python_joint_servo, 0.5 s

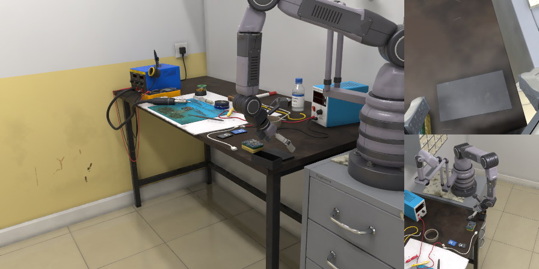R joints 41 63 114 -40 42 -3, 158 -250 785, -64 -1 -77, -2 100 0, 92. Camera 897 554 1208, -47 -82 -33, -85 52 -5
arm.servo_j([0.712, 1.101, 1.989, -0.694, 0.738, -0.051])
arm.gripper.move(0.092)

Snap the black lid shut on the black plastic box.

arm.servo_j([0.730, 1.157, 1.949, -0.705, 0.726, -0.036])
